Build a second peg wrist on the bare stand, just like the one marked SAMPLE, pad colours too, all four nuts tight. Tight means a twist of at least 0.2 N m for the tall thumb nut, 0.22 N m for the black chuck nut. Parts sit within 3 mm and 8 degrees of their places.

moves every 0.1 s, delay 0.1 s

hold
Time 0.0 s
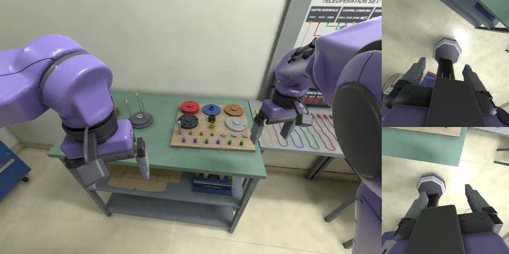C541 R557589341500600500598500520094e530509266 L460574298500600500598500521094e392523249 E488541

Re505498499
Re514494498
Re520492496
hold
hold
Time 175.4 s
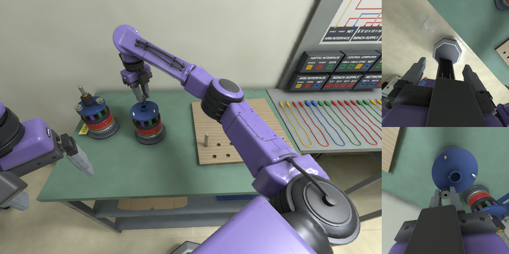C549 R448604382500600500437500422024e517568337 L436572281500600500583500556094e392521210 E466549

hold
R501501500500512500500
R501501500500526500500
R501501500500545500500
R501501500499558500500e502493500
R501501500499567500500
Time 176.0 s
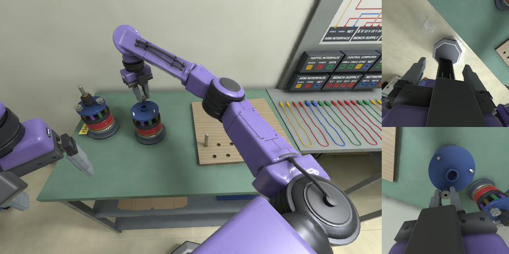C549 R448604382500600500419500441024e517567337 L436572281500600500583500556094e392521210 E466549

R501501500499569500500e500494500
R501501500500570500500
R502501500500570499500
R502501500500570499500e501492499
R502501500499570500500
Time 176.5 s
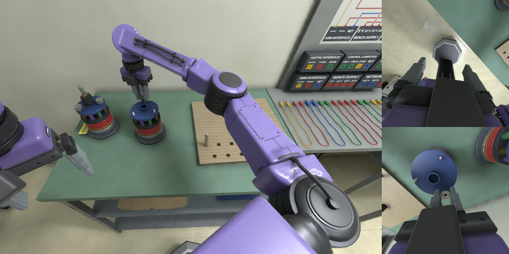C549 R448604382500600500408500538024e518563337 L436572281500600500583500556094e392520210 E466549

R502501500499570500500
R502501500499570500500e501492499
R502501500500569499500
R502501500499569499500
R502501499499569499500e499492498
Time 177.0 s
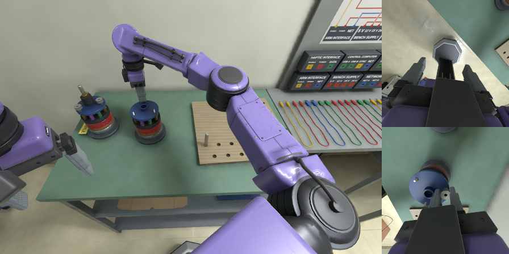C549 R448604383499600500487500599024e518559336 L436572281500600500583500556094e392520210 E466549

R502501499499570499500
R502500499499570499500
R502500499499570499500e499492497
R502500499499570500500
R502500499500570500500
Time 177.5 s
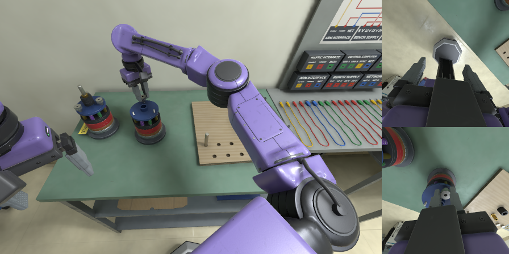C549 R448604383500600500580500560024e518555335 L436572281500600500583500556094e392520209 E466549

R502500498500569500500
R502500498500569500500e499492498
R501500498499569500500
R501500498499568500500
R501500498499559500500
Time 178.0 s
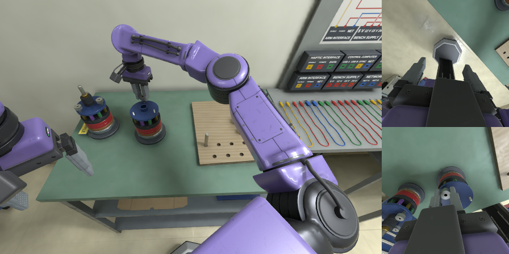C549 R449604383500600500592500461024e517551334 L436572281500600500583500556094e392520209 E466549

R501500499500545500500
R501500499500520500500
R501501499500495500510
R501501499500466500508e502506504
R500500499500445500500
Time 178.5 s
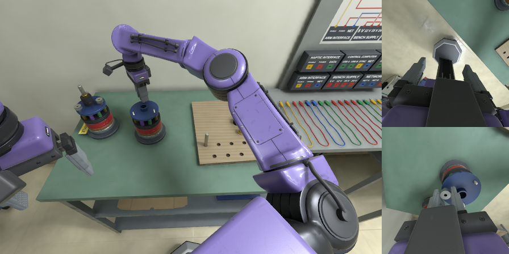C549 R449604383500600500559500419034e516548332 L436572281500600500583500556094e392520210 E466549

R500500500500432500500e503512505
R500500500500428500500
R500500500500427500500
R500500500500427500500e503511503
R500500500501427500500
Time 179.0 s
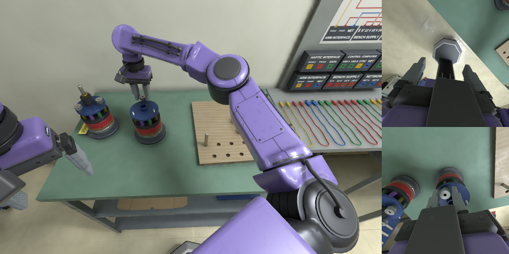C549 R449604382500600500600500501032e517552334 L436571281500600500583500556094e392520209 E466549

R500500500500428500500
R500500500500428500500e501510502
R500500500500428500500
R500500500501427500500
R500500500501427500500e502510502
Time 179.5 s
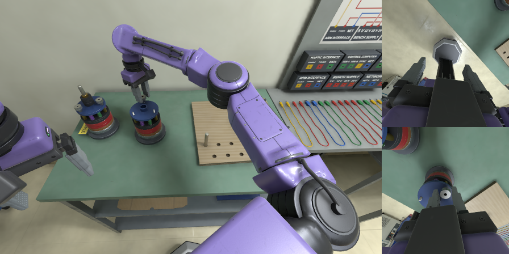C549 R449604382500600499544501590032e518557336 L436572281500600500583500556094e392520210 E466549

R500500499500427500500
R501501500500427500500e499513503
R500500500500427500500
R500500500500427500500
R500500500500428500500e499510500
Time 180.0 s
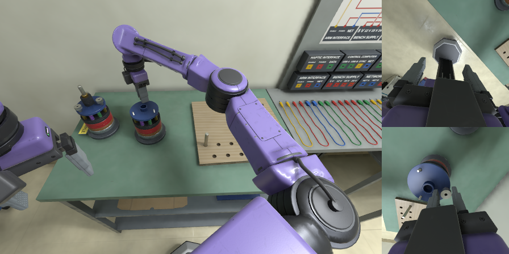C549 R449604382500600500448500585032e518561337 L436572281500600500583500556094e392520210 E466549

R500500500500428500500
R500501500500428500500
R500500500500427501500e498509501
R500500500500427501500
R500500500500427501500e499512500
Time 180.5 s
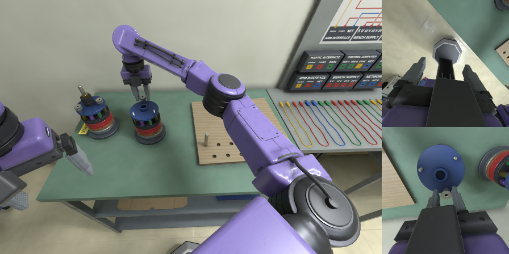C549 R449604382500600499402500481032e517565337 L436572281500600500583500556094e392520210 E466549

R500500500501427500500
R500500499501429500500
R500500500500440500500e497507499
R500500500500454500500
R500500500500473500500
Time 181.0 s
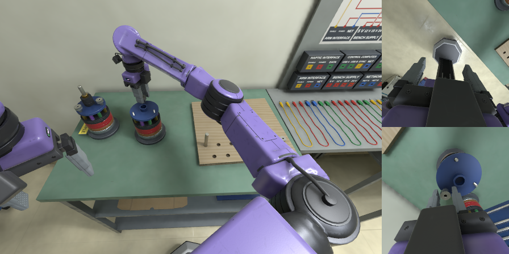C549 R449604382500600500470500405032e516569337 L436572281500600500583500556094e392520210 E466549

R500500500
R500500500500497500500
hold
hold
R500500500500512500481
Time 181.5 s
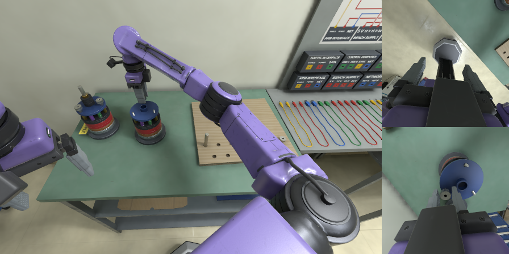C549 R448605382500600500494500400032e516570337 L436572281500600500583500556094e392520210 E466549

R500499500500527500500
R501499500500546500500e501496501
R500499499500560500500
R500499500500568500500
R501499500500571500500e502491501
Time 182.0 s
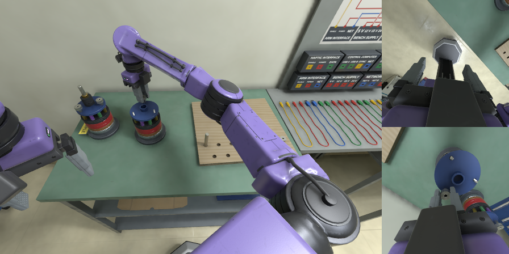C549 R449605382500600500441500419024e516569337 L436572281500600500583500556094e392520210 E466549

R501499500500572500500
R501499500500572500500e502494501
R501499500500572500500
R501499500500572500500
R501499500500572500500e501490500
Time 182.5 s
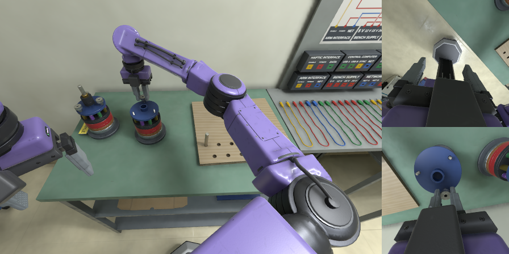C549 R448604382500600500400500504024e518565337 L436572281500600500583500556094e392520210 E466549

R502499500500572499500
R502499500500572499500
R502499500500572499500e500491498
R502499500500572499500
R502499500499572500500
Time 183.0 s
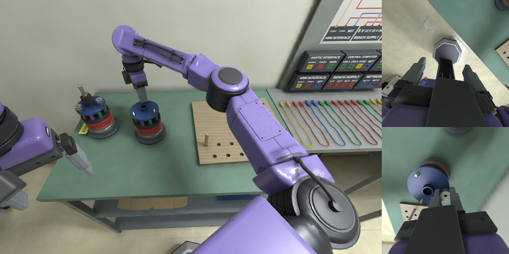C549 R448604382500600500468500595024e518560336 L436572281500600500583500556094e392520209 E466549

R503498500499572500500e500492499
R503498499499572500500
R503498499499572499500
R502498499499572499500
R502498499500572499500e498490496
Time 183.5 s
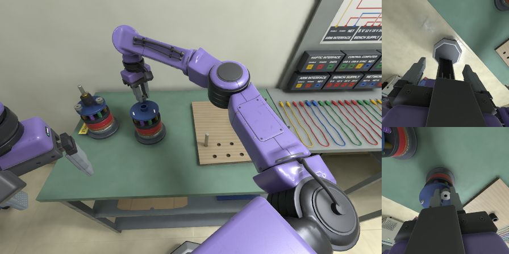C549 R448605382499600500570501572024e519556335 L436572281500600500583500556094e392520209 E466549

R502498498500572499500
R502498498500572499500
R502498498500571500500e498490497
R502498498500571500500
R501498498500569500500
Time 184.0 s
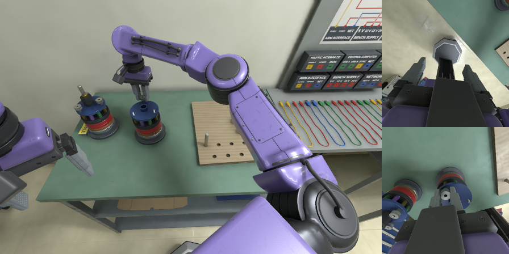C549 R448605382500600500598500481024e517552334 L436572281500600500583500556094e392520209 E466549

R501498498500560500500e497492497
R501498498500545500500
R501498499500520500500
R501498499500494500510
R501498499500465500508
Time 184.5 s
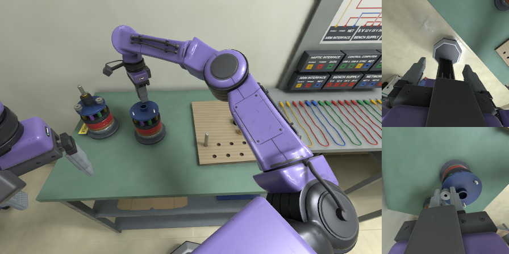C549 R449605382500600500555500416024e517549333 L436572281500600500583500556094e392520209 E466549

R501498499500444500500e502508504
R500500499500432500500
R500501500500428500500
R499501500500427500500e501511504
R500501500500427500500
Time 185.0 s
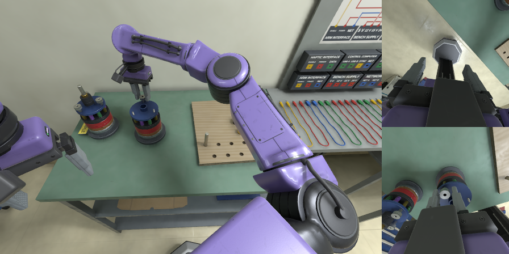C549 R449604382500600500599500489032e518551334 L436571281500600500583500556094e392520209 E466549

R500500500500427500500
R501500500500427500500e500511504
R500500499500427500500
R500500500501427500500
R500500500501427500500e500511503
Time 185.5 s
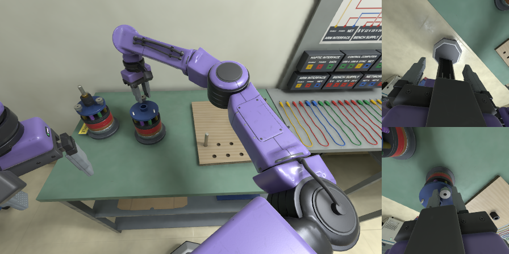C549 R449604382500600499554501584032e518556336 L436572281500600500583500556094e392520210 E466549

R500500500501427500500
R500500499500427500500
R500500500500427500500e500510501
R500500500500427500500
R500500500500427500500
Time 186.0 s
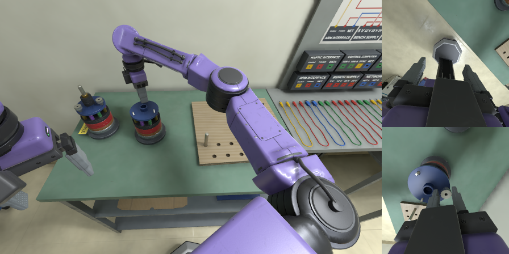C549 R449604382500600500448500586032e518560337 L436572281500600500583500556094e392520210 E466549

R500500500500427500500e499510500
R500500500500427500500
R500501500500428500500
R500500500500428501500e498509501
R500500499500427501500
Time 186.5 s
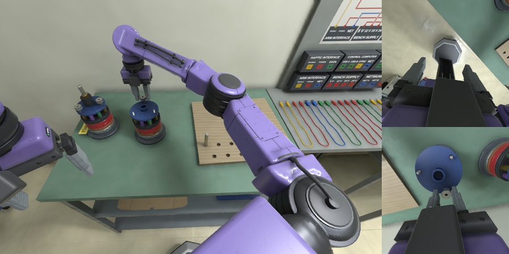C549 R449604382500600500400500492032e517564337 L436572281500600500583500556094e392520210 E466549

R500500500500427501500e499511500
R500500500501427500500
R500500500500429500500e497511498
R500500500500439500500
R500500500500454500500
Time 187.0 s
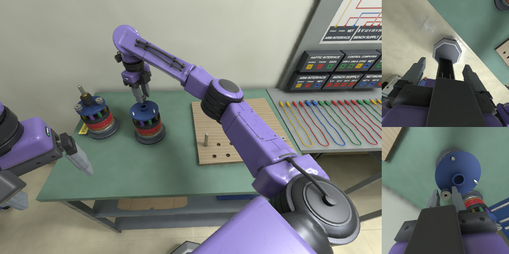C549 R449604382500600500462500407032e516568337 L436572281500600500583500556094e392520210 E466549

R500500500500473500500
hold
hold
hold
R500500500500512500481
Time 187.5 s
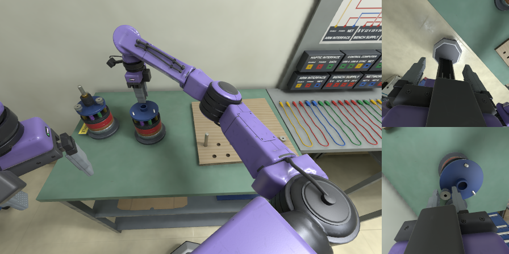C549 R449604382500600500494500400032e516570337 L436572281500600500583500556094e392520210 E466549

R500500500500526500500
R500500500500546500500e503497500
R500500500500560500500
R500500500500569500500
R500500500500572500500e503492501
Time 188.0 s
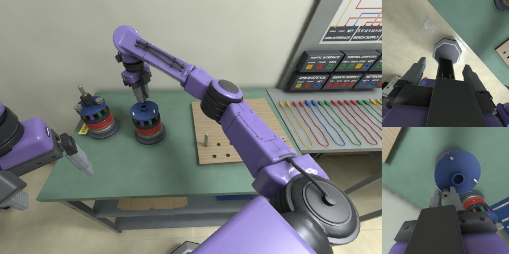C549 R448605382500600500441500419025e516569337 L436572281500600500583500556094e392520210 E466549

R500500500500572500500
R501499501500572500500
R501499501500572499500e501492499
R501499501500572499500
R501499501500572499500
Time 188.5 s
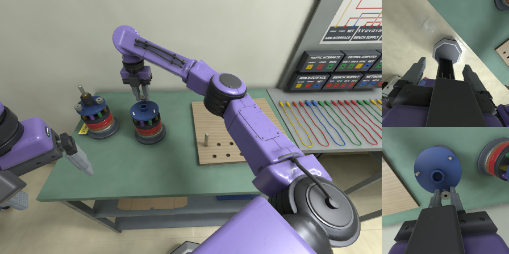C549 R448605382500600500401500515025e518564337 L436572281500600500583500556094e392520210 E466549

R502499501500572499500e502490498
R502499501500572499500
R502499501500572499500
R503499500500572499500e500492499
R503499500500572499500
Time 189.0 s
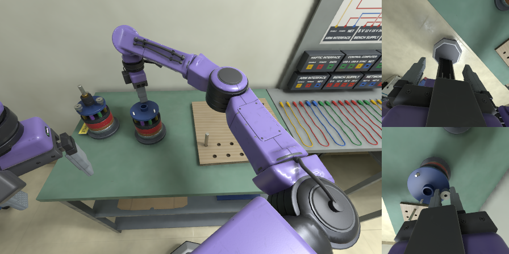C549 R448604382500600500458500591025e518560336 L436572281500600500583500556094e392520210 E466549

R503499500500572499500
R503499499500572500500
R503499499499572500500e500491498
R503499499499571500500
R502499498499572499500
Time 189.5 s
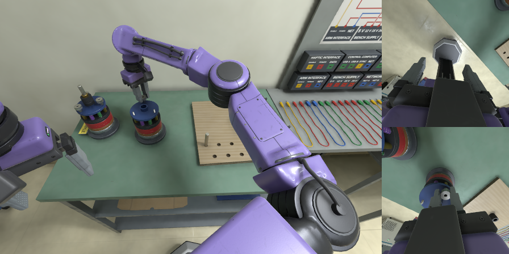C549 R448605383499600501562500579025e519556335 L436572281500600500583500556094e392520209 E466549

R502499498499572499500e498491497
R502499499499572499500
R502498499500571500500
R502498499500571500500e499491497
R501498499500570499500
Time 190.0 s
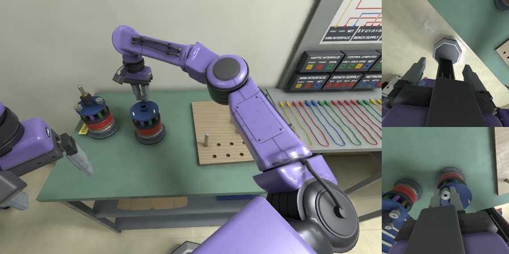C549 R448605383500600500596500471024e517552334 L436572281500600500583500556094e392520209 E466549

R501498499500560499500
R501498499500545500500
R501499499500519500500
R501499499500495500510
R501499499500466500508e502506503
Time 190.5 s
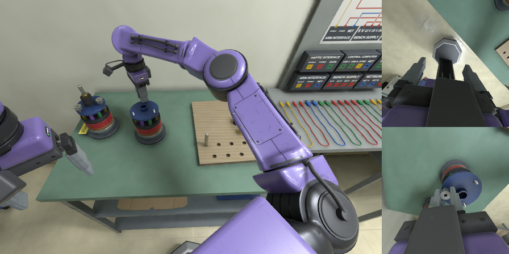C549 R449605383500600500555500417024e516549332 L436572281500600500583500556094e392520209 E466549

R501499499500444500500
R500500500500431500500
R500500500500427500500e503511505
R500500500500427500500
R500500499500427500500
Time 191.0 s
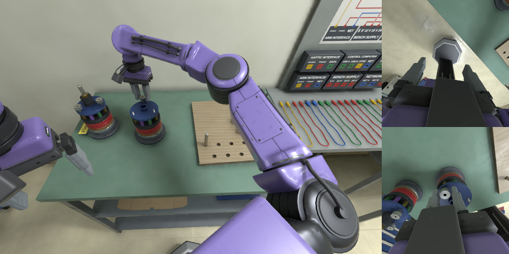C549 R449604382500600500599500489032e517551334 L436572281500600500583500556094e392520209 E466549

R500500500500428500500e502510502
R500500500500427500500
R500501500500427500500
R500500500500427500500e501510502
R500501500500427500500
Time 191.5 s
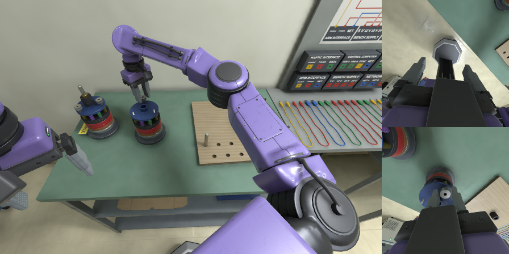C549 R449604382500600500563500578032e518556335 L436572281500600500583500556094e392520210 E466549

R500500500500427500500e500512502
R500500500500427500500
R500500500500428501500
R500500500500428501500e500512502
R501500500501427501500
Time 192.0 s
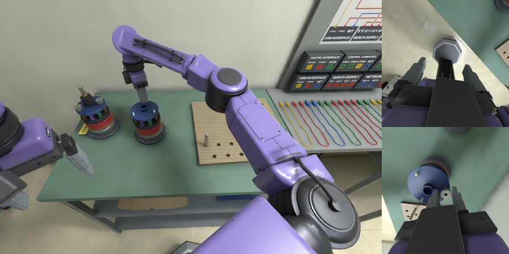C549 R448605382500600499458501591032e518560336 L436572281500600500583500556094e392520210 E466549

R500500499501427500500
R500500500501427500500
R500500500500427500500e496509500
R500500500500427500500
R500501500500427500500e497512500
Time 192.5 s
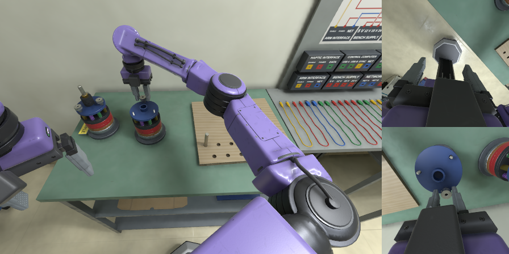C549 R449604382500600500400500492032e518564337 L436572281500600500583500556094e392520210 E466549

R500500500500427500500
R500500500500427500500
R500500500500429500500e496510499
R500500500500440501500
R500500500500454501500
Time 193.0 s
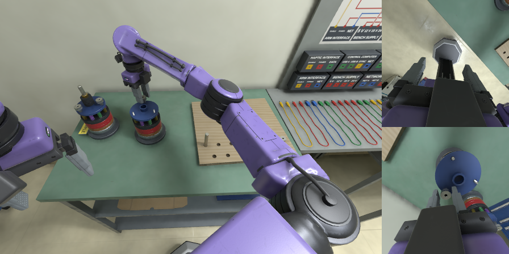C549 R449605382500600500462500407032e516568337 L436572281500600500583500556094e392520210 E466549

R500500500500473500500
hold
hold
hold
R500500500500512500481
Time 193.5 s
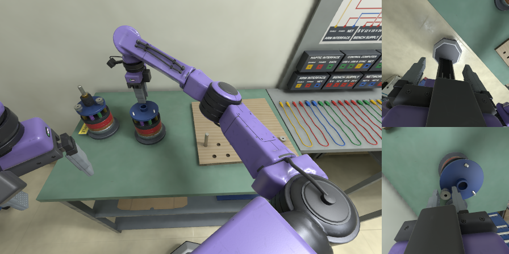C549 R448605382500600500494500400032e516570337 L436572281500600500583500556094e392520210 E466549

R500500500500526500500
R500500499500546500500e502495501
R500500499500560500500
R500499500500569500500e502493501
R500499500500571500500
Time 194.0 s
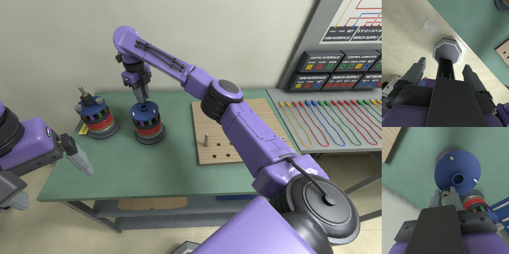C549 R448605382500600500450500413024e516569337 L436572281500600500583500556094e392520210 E466549

R501499500500572500500e502494501
R501499500500572500500
R501499501500572500500
R501499501500572499500
R501499501500572499500e500492498
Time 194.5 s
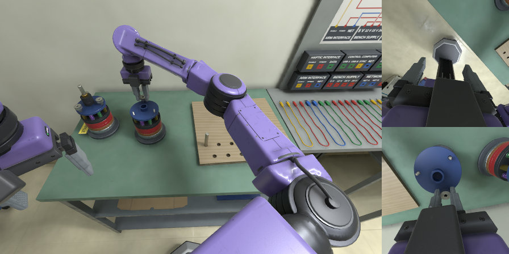C549 R448604382500600500400500504024e518565337 L436571281500600500583500556094e392520209 E466549

R502499501500572499500
R502499500500572499500
R502499500500572499500
R502499500500572499500e499491498
R503499500500572499500
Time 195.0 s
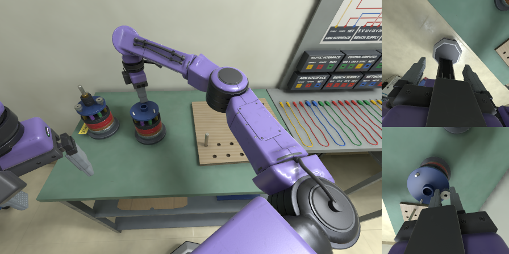C549 R448605382500600500458500591024e518560336 L436572281500600500583500556094e392520209 E466549

R503499500500572500500
R503499499500572500500e501491499
R503499499499572500500
R503499499499572499500
R502499498499572499500e498491496
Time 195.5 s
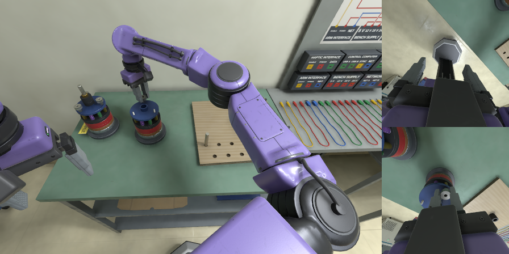C549 R448605383499600500570500572024e519556335 L436571281500600500583500556094e392520209 E466549

R502498498499571499500
R502498498500571500500
R502498498500571500500e498489497
R502498498500572500500
R501498498499570500500
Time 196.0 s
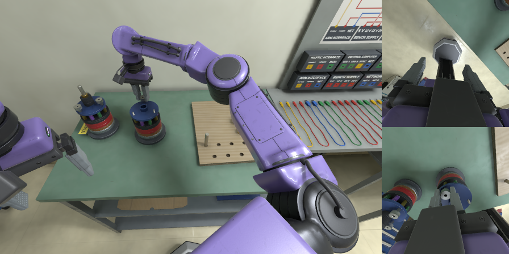C549 R449605383500600500596500471024e518552334 L436572281500600500583500556094e392520209 E466549

R501498498499560500500e497493496
R501498498500545500500
R501498498500519499500
R501498499500495499510
R500499499500467500508
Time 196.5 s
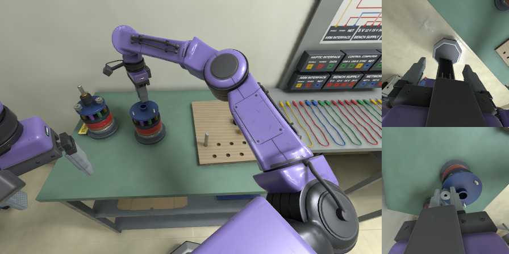C549 R449605382500600500554500416024e517549332 L436571281500600500583500556094e392520209 E466549

R500499499500447500500e503508504
R500501499500435500500
R500501500500431500500
R500501500500431500500e502511504
R500500500500431500500
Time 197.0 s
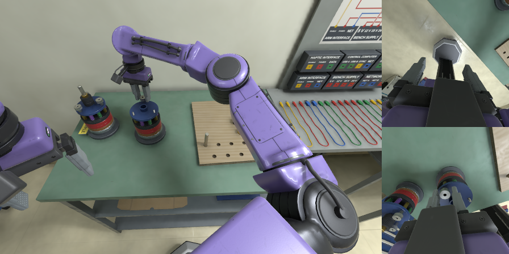C549 R449605382500600500597500474032e517551334 L436572281500600500583500556094e392520209 E466549

R500499500500432500500
R500499500500432500500e501510503
R500500500500431500500
R501501500500431500500
R500501500500431500500e501509501
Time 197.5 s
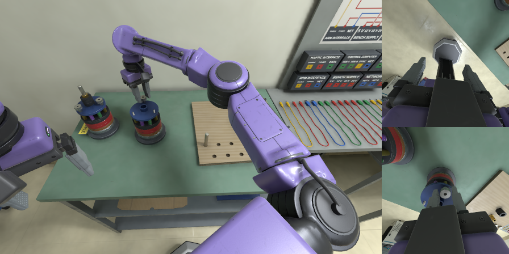C549 R448605383500600500563501578032e518556336 L436572281500600500583500556094e392520210 E466549

R500500499501432500500
R500500499500432500500e500511502
R500500500500431500500
R500500501500431500500
R500500500500431500500e501510500
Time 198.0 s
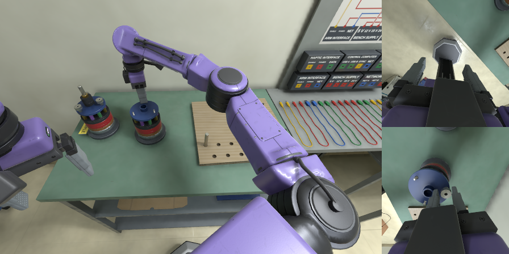C549 R449605382500600499464501593032e518560336 L436572281500600500583500556094e392520210 E466549

R500500499500432500500
R500500500500432500500
R500500500500432501500e500510501
R500500500500431501500
R500500500500431501500
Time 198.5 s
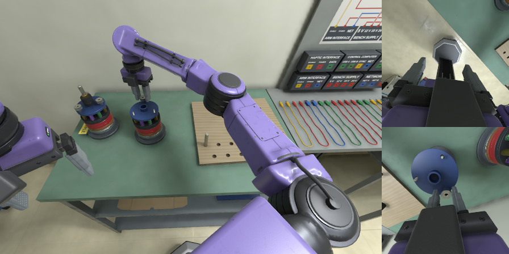C549 R449605382500600499403501526032e517564337 L436572281500600500583500556094e392520210 E466549

R500500500501431500500e499509500
R500500500501431500500
R500500499500433500500
R500500500500443500500e498509499
R500500500500455500500
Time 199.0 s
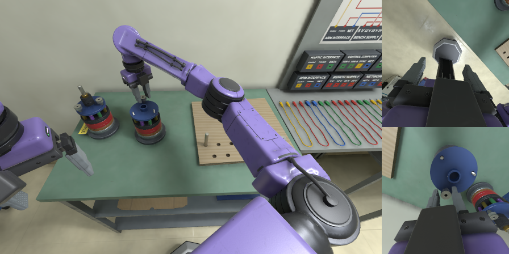C549 R449604382500600500429500429032e517567337 L436572281500600500583500556094e392520210 E466549

R500500500500473500500
hold
hold
hold
R500500500500513500481
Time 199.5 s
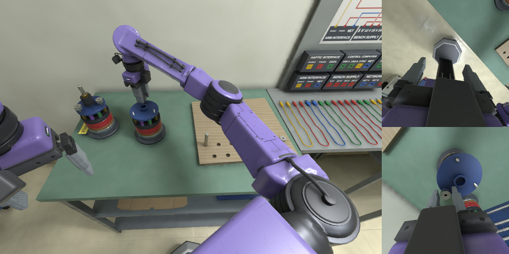C549 R449604382500600500464500407032e516569337 L436571281500600500583500556094e392520210 E466549

R500500500500526500500
R500500500500544500500
R500500500500557500500e503495500
R500500500500565500500
R500500500500567500500
